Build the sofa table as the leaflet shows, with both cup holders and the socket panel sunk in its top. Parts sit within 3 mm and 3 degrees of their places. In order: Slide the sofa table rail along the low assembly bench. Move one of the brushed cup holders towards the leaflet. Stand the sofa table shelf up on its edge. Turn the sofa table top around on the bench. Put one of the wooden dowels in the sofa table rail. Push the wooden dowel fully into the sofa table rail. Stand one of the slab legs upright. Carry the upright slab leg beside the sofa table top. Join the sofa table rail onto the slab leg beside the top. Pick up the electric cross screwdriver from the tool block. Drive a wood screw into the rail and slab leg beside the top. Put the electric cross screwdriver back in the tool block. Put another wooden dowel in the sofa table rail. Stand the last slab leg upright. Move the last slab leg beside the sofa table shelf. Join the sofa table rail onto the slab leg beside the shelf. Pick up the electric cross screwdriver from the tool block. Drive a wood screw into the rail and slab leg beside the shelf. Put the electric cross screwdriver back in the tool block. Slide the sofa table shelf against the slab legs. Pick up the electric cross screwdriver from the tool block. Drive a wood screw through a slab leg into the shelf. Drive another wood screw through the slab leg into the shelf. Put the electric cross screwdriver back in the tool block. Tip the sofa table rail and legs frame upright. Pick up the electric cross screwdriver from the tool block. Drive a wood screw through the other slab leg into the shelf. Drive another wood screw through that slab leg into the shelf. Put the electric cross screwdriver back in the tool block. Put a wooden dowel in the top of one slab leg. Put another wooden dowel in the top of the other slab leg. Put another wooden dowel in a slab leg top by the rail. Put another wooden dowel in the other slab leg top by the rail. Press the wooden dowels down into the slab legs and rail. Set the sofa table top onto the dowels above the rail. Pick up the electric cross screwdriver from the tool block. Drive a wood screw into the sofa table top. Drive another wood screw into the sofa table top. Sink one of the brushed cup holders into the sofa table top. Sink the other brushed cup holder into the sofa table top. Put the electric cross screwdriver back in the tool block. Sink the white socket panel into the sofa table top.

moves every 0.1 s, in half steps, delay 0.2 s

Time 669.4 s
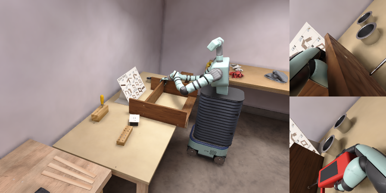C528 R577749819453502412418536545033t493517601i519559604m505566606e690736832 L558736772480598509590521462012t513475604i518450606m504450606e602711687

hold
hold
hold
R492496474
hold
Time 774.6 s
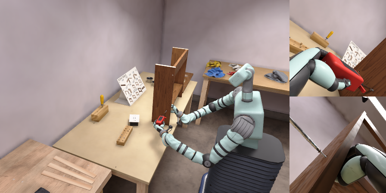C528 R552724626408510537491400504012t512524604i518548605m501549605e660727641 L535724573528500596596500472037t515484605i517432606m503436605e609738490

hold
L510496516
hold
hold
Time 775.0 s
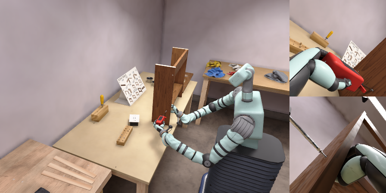C528 R552724626408510537491400504012t511524604i518548605m501549605e660727641 L535724573528500596596500472037t516484605i517434605m503437605e609738491

L510494514
L510494514
hold
L510494516
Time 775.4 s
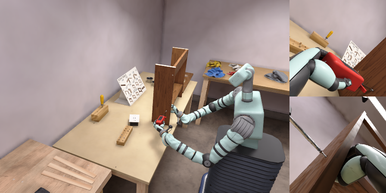C528 R552724626408510537491400504012t511524604i518548605m501549605e660727641 L535724573528500596596499472036t517484605i517434605m503437605e609738491

hold
hold
hold
L510496516
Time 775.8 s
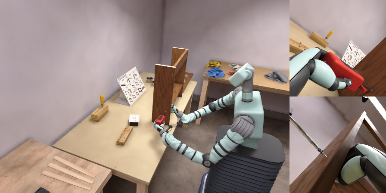C528 R552724626408510537491400504012t511524604i518548605m501549605e660727641 L535724574528500596596499472036t517484605i517434605m503437604e609738491

Rt507546470i499470481m503482490
hold
Rm502483491
R502494494i500470482m501485493
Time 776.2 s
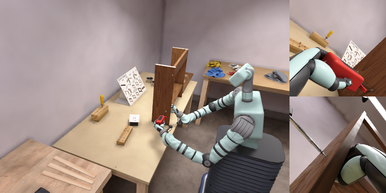C528 R552724626408510537491400504012t511524604i517548605m502549605e660727641 L535724574528499596596499472036t518484605i517434605m503437604e609738491

hold
Rm498488495
hold
hold
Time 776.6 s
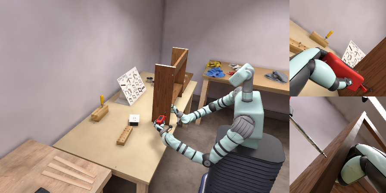C528 R552724626408510537491400504012t511524604i517548605m507549605e660728641 L535724574528499596596499472036t518484605i517434605m503437604e609738491

Rt510546469m500485492 L510494516
L511494518
L511496518
Rm497488494 L513496519
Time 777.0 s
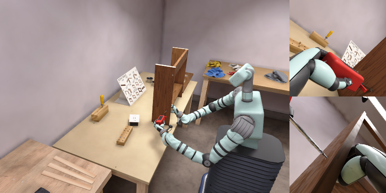C528 R551724626407510537491400504012t510524604i516549605m505549605e660728640 L535724574528499596596499472036t518484605i517434605m503437604e609738491

hold
L511496518
Rt511546469m500485492
hold
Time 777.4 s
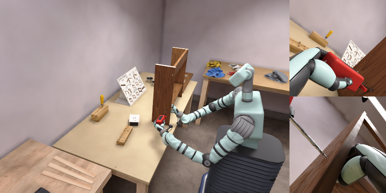C528 R552724626408510537491400504012t510524604i516548605m504549605e660728641 L536724575528499596596499472036t519484605i517434605m503438604e610738491

Rm503483491
Ri501471482m505482490 L510494516
hold
Rm502484491 L510496516
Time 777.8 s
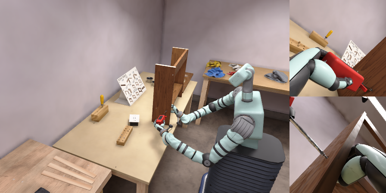C528 R552724626407510537491400503012t509523604i516548605m500549605e660727641 L536724575528499596596499472036t519484605i517434605m503438604e609738492

hold
Rm501485492
Rm499487494
L510496516
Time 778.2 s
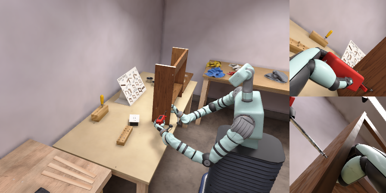C528 R552724626408510537491400504012t510523604i516548605m506549605e660727641 L536724575528499596596499472036t520484605i517434605m503438604e609738492

hold
hold
L512496516
Rt512547468m498487493
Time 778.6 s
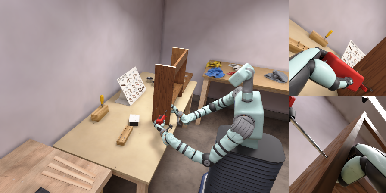C528 R552724626408510537491400504012t510524604i516548605m506549605e660727641 L536724576528499596596499472036t520484605i517434605m503438604e609738492

hold
hold
Rt513547468m500486492
hold
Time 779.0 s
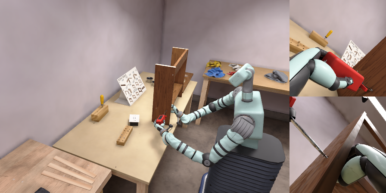C528 R552724626408510537491400504012t510524604i516548605m504549605e660727641 L536724576528499596596499472036t521484605i517434605m503438604e609738492

hold
Rm504484492 L512494516
L512494521
L512496521
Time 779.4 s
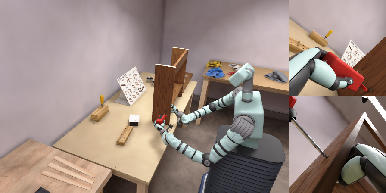C528 R552724626407510537491400503012t510523604i516548605m500549605e660727641 L536724576528499596596499472036t521484605i517434605m503438604e610738492

Rt509546470i500470481m499484491 L512496523
hold
L512496521
hold
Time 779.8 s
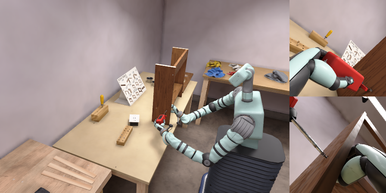C528 R552725627408510537491400503012t510523604i516548605m506549605e660727641 L536724576528499596596499472035t522484604i517434605m503439604e609738492

L513496519
L513496519
hold
hold
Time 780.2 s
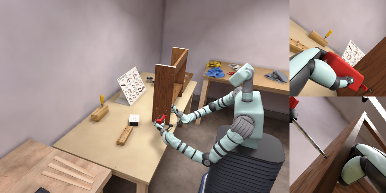C528 R552725627407510537491400504012t509523604i517548605m504548605e660727641 L536724577528499596596499472035t523484604i516434605m503439604e610738493

hold
L513496519
hold
L511496518
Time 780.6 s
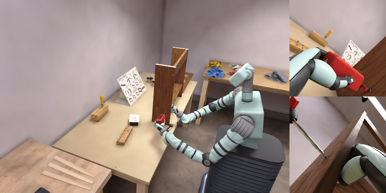C528 R552725627407510537491400504012t509523604i517548605m504548605e660727641 L536724577528499596596499472035t523484604i516434605m503439604e610739493

hold
hold
hold
L511496518
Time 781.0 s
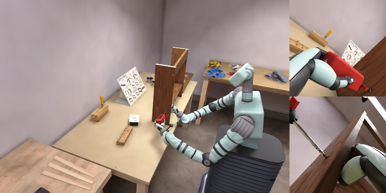C528 R552725627407510537491400504012t509523604i517548605m504548605e661727641 L536724577528499596596499472035t523484604i516434605m503439604e610739493

hold
hold
hold
hold
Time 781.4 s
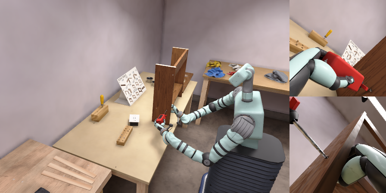C528 R552725627407510537491400504012t509523604i517548605m504548605e661727641 L536724577528499596596499472035t524484604i516434605m503440604e610738493

L512496521
Le496496507
L513496523
hold
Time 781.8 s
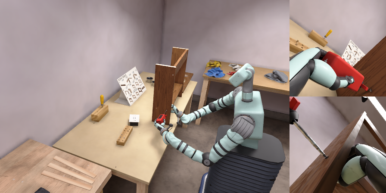C528 R552724627407510537491400504012t509523604i517548605m504548605e661727641 L536724578528499596596499472035t524484604i516434605m503440604e610738493

hold
hold
hold
hold
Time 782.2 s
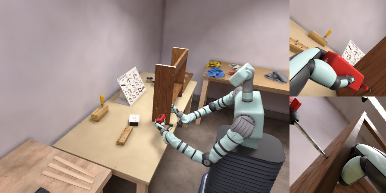C528 R552725627407510537491400504012t509523604i517548605m504548605e661727641 L537724578528499596596499472034t525484604i516434605m503440603e609738492

L512496521
hold
hold
hold
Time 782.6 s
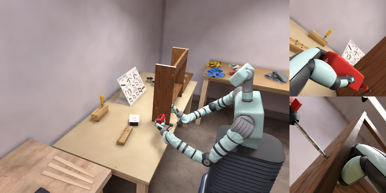C528 R552724627407510537491400504012t509523604i517548605m504548605e661727641 L537724578528499596596498472034t525484604i516434605m503440603e609738492

hold
hold
L513496519
hold
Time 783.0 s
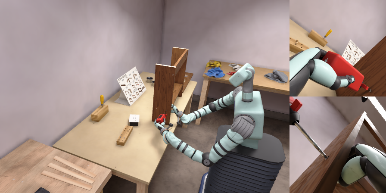C528 R552725627407510537491400504012t509523604i517548605m504548605e661727641 L537723578528499596596498472034t526484604i516434605m503440603e609738492

hold
hold
hold
L511498518
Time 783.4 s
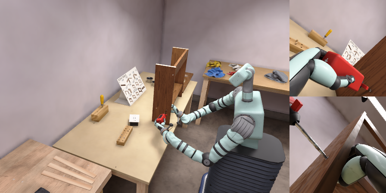C528 R552724627407510537491400504012t509523604i517548605m504548605e661727641 L537723579528499596596498472034t526484604i516434605m503440603e609738492

hold
L511496518
hold
hold
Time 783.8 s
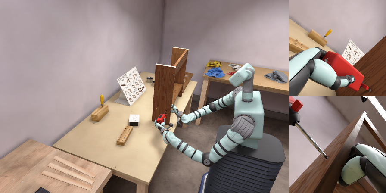C528 R552724627407510537491400504012t508523604i517548605m504548605e661727641 L537724579528499596596498472034t526484604i516434605m503441603e609738493

hold
L512498521
L513498523
L513496523
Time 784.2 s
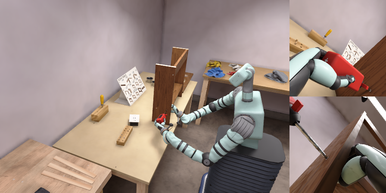C528 R552724627407510537491400504012t509523604i517548605m504548605e661727641 L537723579528499596596498472034t526484604i516434605m503441603e609738493

L513496523
L513496523498502506500
hold
hold
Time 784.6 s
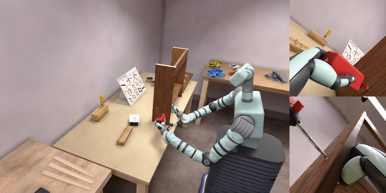C528 R552724627407510536491400504012t508523604i517548605m504548605e661727641 L537723579528498596596498472034t527484604i516434605m503441603e609738493

hold
hold
hold
hold
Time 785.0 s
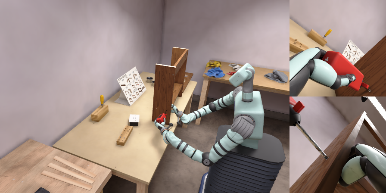C528 R552724627407510536491400504012t508523604i517548605m504548605e661727641 L537723579528498596596498472033t529483604i516433605m503441603e609738493

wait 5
L514498521
hold
hold
Lt488476493
hold
hold
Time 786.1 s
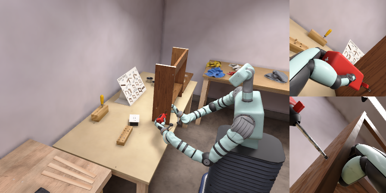C528 R552724627407510536491400504012t508523604i517548605m504548605e661727641 L537723579528498596596498472033t529483603i516433605m503441603e609738493

hold
hold
Rt506532486i500481490m500490495 L511496518
Rt501506499i500497499m500498499 L510496516
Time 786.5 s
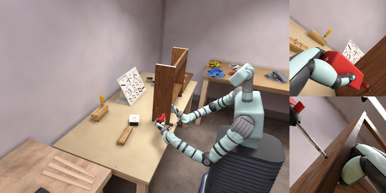C528 R552724627407510536491400504012t508523604i517548605m504548605e661727641 L537723579528498596596498472033t530483603i516433605m503442603e609738493

R501494490t500499500i500501500m500501500 L507498511
R502496492t501499500i501502500m501502500 L505498504
R502496494t501499500i500502500m500502500 L502496494
R503496497t501499500i500502500m500502500 L497496482
